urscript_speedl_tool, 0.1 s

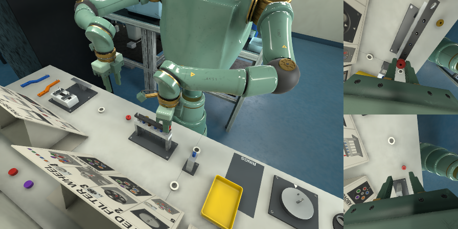R -212 451 576, 1 100 0, 49 0 87, 44. L 10 492 405, 0 100 0, 28 0 96, 22. Base. Camera 642, 4 73 69, 100 -5 0

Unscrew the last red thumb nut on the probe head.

speedl(in_tool([0.000, 0.000, 0.000, 0.00, 0.00, 0.00]), a=5) # right
rq_move(158) # right
speedl(in_tool([0.000, 0.000, 0.000, 0.00, 0.00, -2.02]), a=5) # left
rq_move(254) # left
set_base([0.000, 0.000, 0.00])
